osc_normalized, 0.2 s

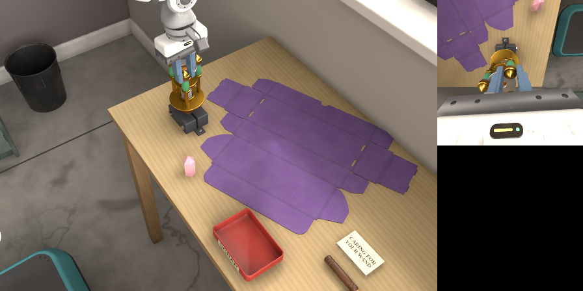R 681 -33 199, 1 0 -100, -100 -5 -1, 23. Camera 292 -730 926, 36 51 -78, 82 -58 -1

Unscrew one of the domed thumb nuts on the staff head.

[0.000, -0.001, -0.002, -0.003, -0.005, 0.664, 0.78]
